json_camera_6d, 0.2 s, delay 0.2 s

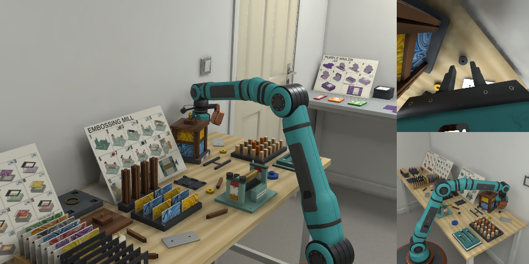R 8 21 2182, -2 95 31, -35 -30 89, 34. Base. Camera 756, 2 -95 -31
{"arm": {"position": [0.008, 0.021, 2.182], "rotation": [-0.935, 0.090, -0.344, -0.355, -0.296, 0.887], "gripper": 0.034}, "base": [0.000, 0.000, 0.000]}

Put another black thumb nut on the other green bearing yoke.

{"arm": {"position": [0.007, 0.032, 2.186], "rotation": [-0.935, 0.090, -0.344, -0.355, -0.298, 0.886], "gripper": 0.034}, "base": [0.000, 0.000, 0.000]}
